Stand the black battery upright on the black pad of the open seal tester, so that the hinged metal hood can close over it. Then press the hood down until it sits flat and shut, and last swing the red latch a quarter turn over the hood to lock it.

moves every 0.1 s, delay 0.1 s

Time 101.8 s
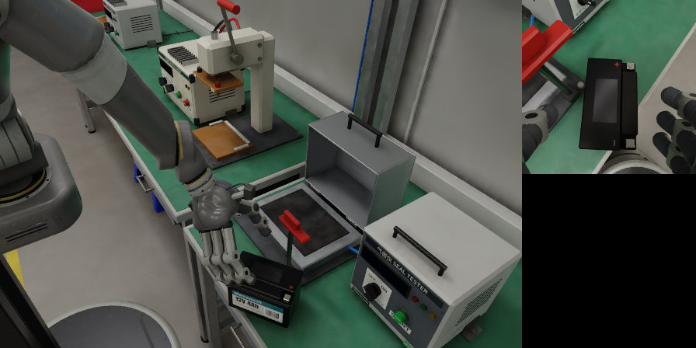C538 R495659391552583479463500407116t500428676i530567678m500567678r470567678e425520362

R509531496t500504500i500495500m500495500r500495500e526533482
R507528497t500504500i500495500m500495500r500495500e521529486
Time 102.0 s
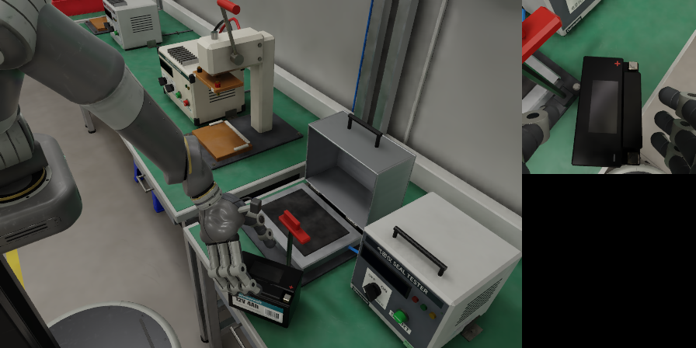C538 R498668389552583479463500407111t500430676i530564678m500564678r470564678e432528357

R505524498t500504500i500495500m500495500r500495500e517525489
R503517498t500504500i500495500m500495500r500495500
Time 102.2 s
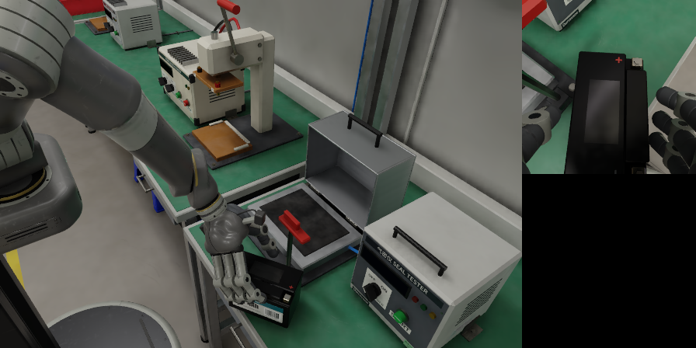C538 R500674388552583479463500407107t500432676i530561678m500561678r470561678e437535354

R502509498t500505500i500495500m500495500r500495500
R501503500t500505500i500495500m500495500r500495500
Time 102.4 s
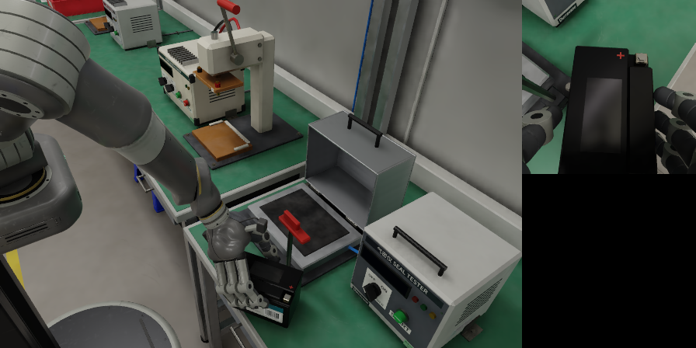C538 R501678387552583479463500407102t500434676i530558678m500558678r470558678e439539352

Rt500505500i500495500m500495500r500495500
Rt500505500i500495500m500495500r500495500
